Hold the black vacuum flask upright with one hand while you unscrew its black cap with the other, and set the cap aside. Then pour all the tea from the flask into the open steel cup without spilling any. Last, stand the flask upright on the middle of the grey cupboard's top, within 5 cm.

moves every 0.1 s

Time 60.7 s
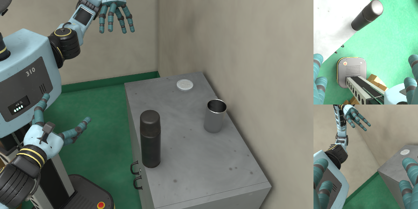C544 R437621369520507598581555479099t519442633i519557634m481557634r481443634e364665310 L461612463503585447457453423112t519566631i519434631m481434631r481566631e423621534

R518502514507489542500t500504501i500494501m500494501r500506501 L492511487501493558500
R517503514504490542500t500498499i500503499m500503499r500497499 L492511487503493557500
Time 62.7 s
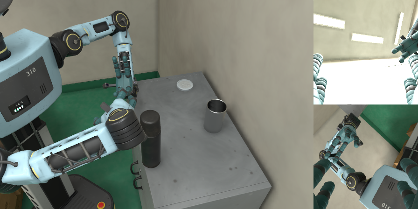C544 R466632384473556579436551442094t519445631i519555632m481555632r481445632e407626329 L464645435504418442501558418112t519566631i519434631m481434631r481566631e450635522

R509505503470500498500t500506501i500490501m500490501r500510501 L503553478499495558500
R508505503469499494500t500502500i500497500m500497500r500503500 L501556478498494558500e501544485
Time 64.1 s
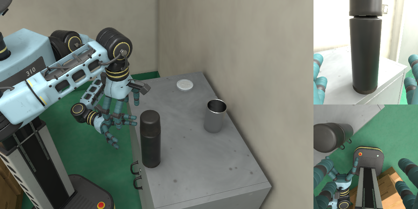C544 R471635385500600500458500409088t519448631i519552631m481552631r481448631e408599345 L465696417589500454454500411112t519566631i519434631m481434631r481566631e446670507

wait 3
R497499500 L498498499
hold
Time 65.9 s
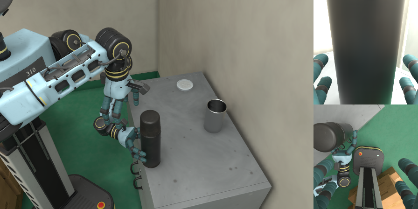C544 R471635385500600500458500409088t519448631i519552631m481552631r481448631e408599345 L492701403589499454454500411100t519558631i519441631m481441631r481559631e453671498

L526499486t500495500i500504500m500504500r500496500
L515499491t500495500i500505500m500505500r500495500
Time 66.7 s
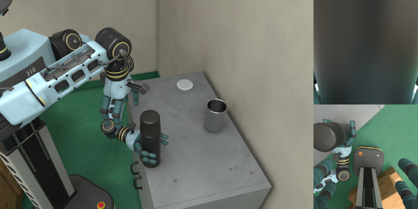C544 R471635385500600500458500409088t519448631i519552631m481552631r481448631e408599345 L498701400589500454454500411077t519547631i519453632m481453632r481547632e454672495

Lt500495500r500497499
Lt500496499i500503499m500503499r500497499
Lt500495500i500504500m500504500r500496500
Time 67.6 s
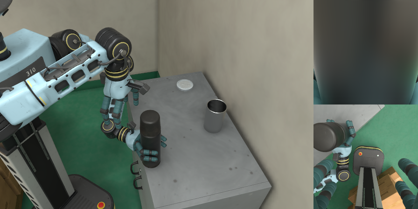C544 R471635385500600500458500409088t519448631i519552631m481552631r481448631e408599345 L498701400589500454454500411053t519533631i519464631m481464631r481536631e454672495

Lt500495500i500505500m500505500r500495500
Lt500501500i500505500m500505500r500495500
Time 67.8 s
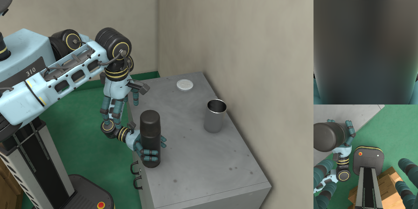C544 R471635385500600500458500409088t519448631i519552631m481552631r481448631e408599345 L498701399589500454454500411049t519531631i519466631m481466631r481534631e454672495

Lt500501500i500505500m500501500r500495500
Lt500499500i500502500m500502500r500499500
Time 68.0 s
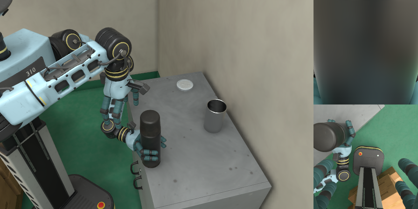C544 R471635385500600500458500409088t519448631i519552631m481552631r481448631e408599345 L498701400589500454454500411049t519533631i519468631m481467631r481532631e454672495

Lt500485497i500517496m500518496r500482496
Lt500475492i500533488m500534488r500466488
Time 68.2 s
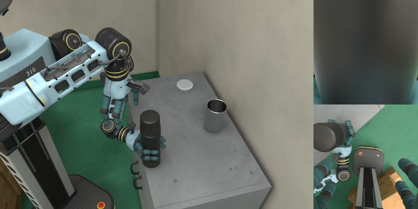C544 R471635385500600500458500409088t519448631i519552631m481552631r481448631e408599345 L498701399589500454454500411042t519529630i519471630m481470630r481530631e454672495

Lt500470489i500542481m500542481r500458481
Lt500474490i500538483m500539483
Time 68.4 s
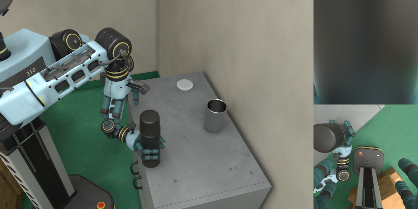C544 R471635385500600500458500409088t519448631i519552631m481552631r481448631e408599345 L498701399589500453454500411036t519526629i519474629m481474629r481526629e455672495

Lt500476491m500536484r500463483
Li500535485m500536485r500464484
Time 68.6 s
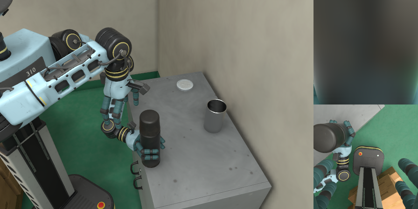C544 R471635385500600500458500409088t519448631i519552631m481552631r481448631e408599345 L498701399589500454454500411035t519525629i519474629m481474629r481526629e455672495

hold
hold
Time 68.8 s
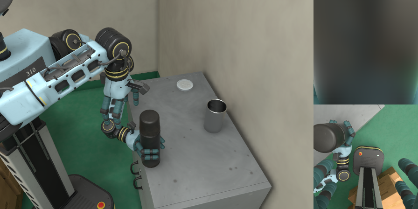C544 R471635385500600500458500409088t519448631i519552631m481552631r481448631e408599345 L498701399589500454454500411035t519525629i519474629m481474629r481526629e455672495

hold
hold
hold
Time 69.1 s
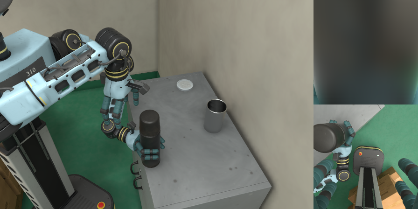C544 R471635385500600500458500409088t519448631i519552631m481552631r481448631e408599345 L498701399589500454454500411035t519525629i519474629m481474629r481526629e455672495

R498500500 L498492499
R499502502 L495485497
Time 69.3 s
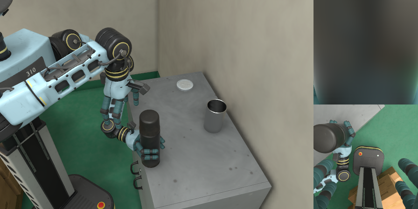C544 R471636385500600500458500409088t519448631i519552631m481552631r481448631e408599345 L498700399589500453453500411035t519525629i519474629m481474629r481526629e455671495

R502510509 L486479489499501500500
R506519516 L474480481500502500500e502505489
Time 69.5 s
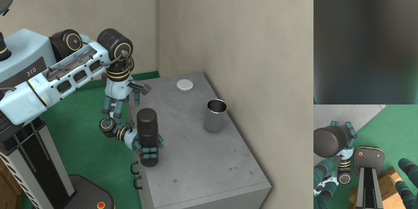C544 R472637386500600500458500409088t519448631i519552631m481552631r481448631e408600345 L496697398588500453453500412032t519524628i519476629m481475629r481525629e455671495

R507524521 L466489475500503500500
R507524521 L464499474500503500500
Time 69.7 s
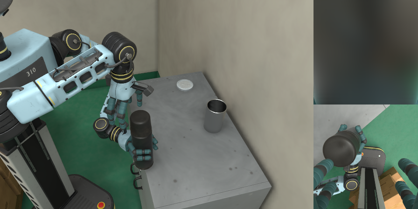C544 R473642390500600500458500409088t519448631i519552631m481552631r481448631e410602348 L490695393588499452452500412032t519524628i519476629m481475629r481525629e455673493

R505517516 L470501480500503500500
R503511509 L478498488
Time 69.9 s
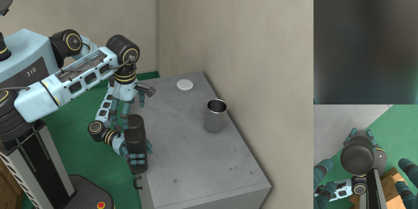C544 R475645393500600500458500409088t519448631i519552631m481552631r481448631e411604351 L485696390587499450450500413032t519524628i519476629m481475629r481525629e453676489

R500504504 L487496494
hold
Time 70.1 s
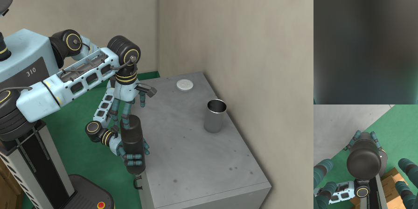C544 R475645393500600500458500409088t519448631i519552631m481552631r481448631e412604352 L483696389587499450450500413032t519524628i519476629m481475629r481525629e453677489

hold
hold
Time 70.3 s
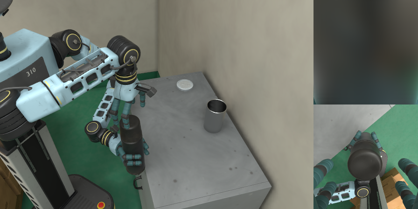C544 R475645394500600500458500409088t519448631i519552631m481552631r481448631e412604352 L483696389586499450450500414032t519524628i519476629m481475629r481525629e453677488

R498509500500503500500i500499500r500501500
R497519501500507500500t500506501i500491501m500492501r500509501
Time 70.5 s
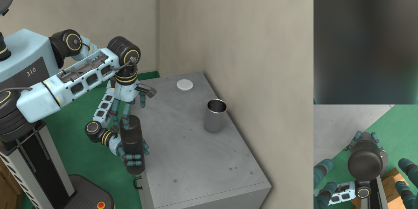C544 R475647394500600500457500410087t519448631i519552631m481552631r481448631e412604352 L483696389586499450450500414032t519524628i519476629m481475629r481525629e453677488

R497533501500511500500t500505500i500495500m500496500r500505500 L498498500
R497541501500514500500i500495500m500496500r500505500e503514493
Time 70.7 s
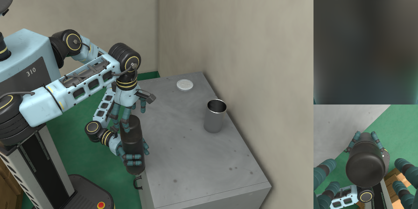C544 R475653394500600500451500413078t519453631i519547631m481548632r481453631e412606350 L483696389586499450450500414032t519524628i519476629m481475629r481525629e453677488

R497538501500512500500t500503499i500497499m500497499r500503499
R497528500500509500500t500503500r500502500
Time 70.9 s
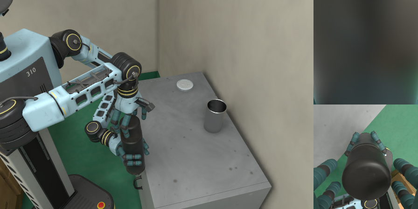C544 R475660394499600500444499417074t519454631i519545631m481546631r481455631e413609349 L483696389586499450450500414032t519524628i519476629m481475629r481525629e453677489

R497515500501505499500t500504500i500494500m500495500r500506500
R497506500501503499500t500509500i500486500m500487500r500514500
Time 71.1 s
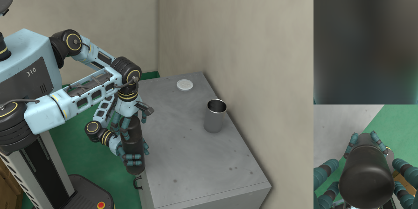C544 R475662394500600500442500419069t519457631i519542631m481544631r481457631e413610348 L483696389586499450450500414032t519524628i519476629m481475629r481525629e453677489

Rt500500499i500500501m500499500r500499500
R498500499t500505500i500496500m500496500r500500499
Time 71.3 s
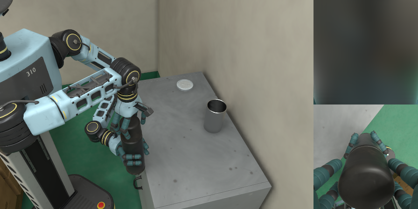C544 R475662394500600500441500419063t519459631i519539631m481541631r481459631e413610348 L483696389586499450450500414032t519524628i519476629m481475629r481525629e453677489

Rt500505500i500500499m500501500r500499500
Ri500500499
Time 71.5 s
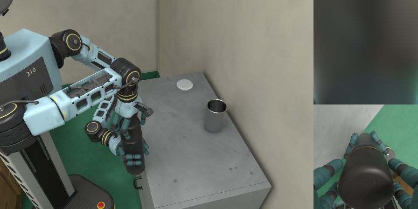C544 R475662394500600500441500419059t519463631i519538631m481541631r481459631e413610348 L483696389586499450450500414032t519524628i519476629m481475629r481525629e453677489

R498499500t500505500i500501500
Rt500505499i500490499m500490499r500510499 Lt500479493
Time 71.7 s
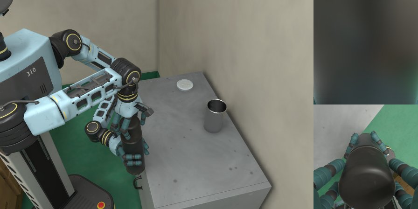C544 R475662394500600500441500419058t519464631i519539631m481542631r481459631e413610348 L483696389586499450450500414032t519524628i519476629m481475629r481525629e453677489

Rt500516497i500472495m500471495r500528495
Rt500527493i500457486m500455486r500542487
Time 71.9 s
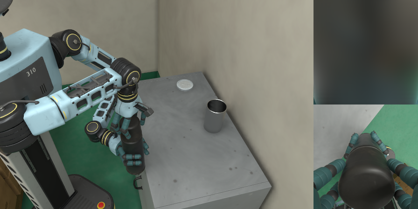C544 R475662394500600500441500419054t519465631i519535631m481539631r481462631e413610348 L483695389586499450450500414032t519524628i519476629m481475629r481525629e453677489

Rt500529492i500456484m500453484r500545485
R498499500500500500500m500455484
hold
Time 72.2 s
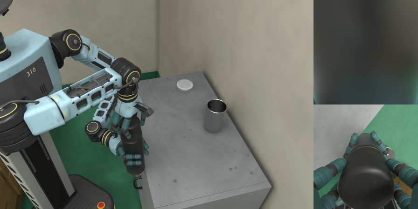C544 R475662394500600500441500419052t520466630i519535631m481538631r481462631e413610348 L483696389586499450450500414032t519524628i519476629m481475629r481525629e453677489

Rm500455484
L498499500501500501500
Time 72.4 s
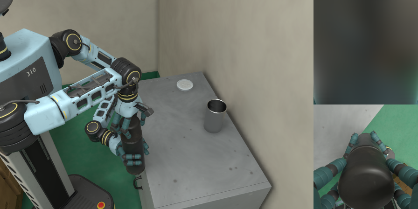C544 R475662394500600500441500419052t520466630i519535631m481538631r481462631e413610348 L483696389586499450450500414032t519524628i519476629m481475629r481525629e453677489

hold
hold
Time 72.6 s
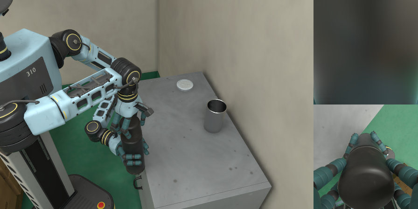C544 R475662394500600500441500419052t520466630i519535631m481538631r481462631e413610348 L483696389586500449449500414032t519524628i519476629m481475629r481525629e453677489

hold
R498499500500491500500 L499498499501501501500
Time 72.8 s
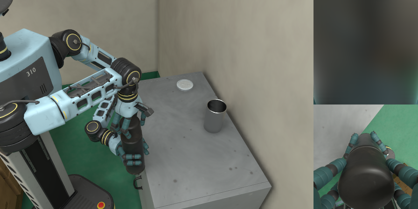C544 R475662394500600500442500419052t520466630i519535631m481538631r481462631e413610348 L483696389586500449449500414032t519524628i519476629m481475629r481525629e453677489

R498499500500481500500 L498499499501503502500
R498499500500467500500 L498499498501506502500
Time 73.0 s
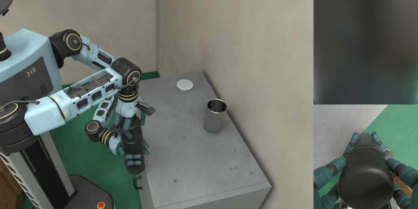C544 R475662394499600500451500413052t520466630i519535631m481538631r481462631e413611348 L483696389586500449449500414032t519524628i519476629m481475629r481524629e453677489

R497499500500454499500 L497499497501509501500
R497499500500442499500e501504499 L497498497500512501500
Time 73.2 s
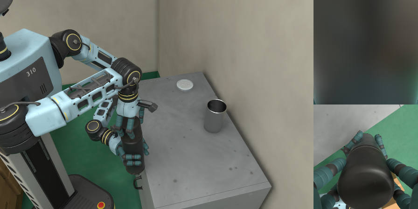C544 R475662394500600500475500403052t521466630i519535631m481538631r481462631e413612348 L483696389585500447447500415032t519524628i519476629m481475629r481524629e453676489

R497498500500434499500 L497498497500513501500
R498498500500431500500 L497498498500513501500
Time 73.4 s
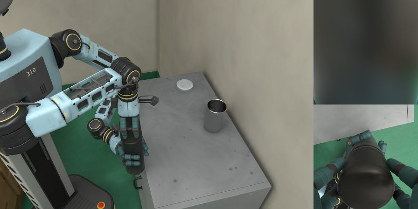C544 R475662394500600500513500401052t521466630i519535631m481538631r481462631e413612348 L482696388581500441441500419032t519524628i519476629m481475629r481525629e454674491

R498499499500430500500e501504500 L498499499501513501500
R498499499501430500500 L498499498500512501500
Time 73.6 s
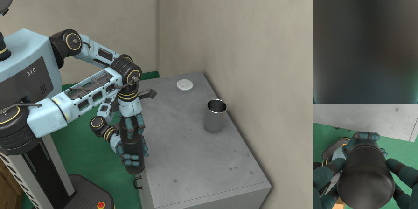C544 R475662394500600500551500414052t521466630i519534631m481538631r481462631e414613348 L482696388576501435435501424032t519524628i519476629m481475629r481525629e455672494

R498499499501430500500 L498498499500512501500
R498498499501431500500 L497498498499512501500
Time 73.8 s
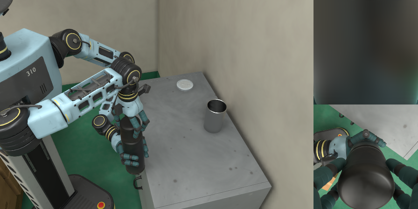C544 R475662394500600500581500442052t521466630i519534631m481538631r481462631e414614348 L481696387572501431431501428032t519524628i519476629m481475629r481525629e456670495

R498498499500431500500i501458483m501456484r501544484e500502501 L497498499499512501500
R498499499500431500500 L497498499499511501500
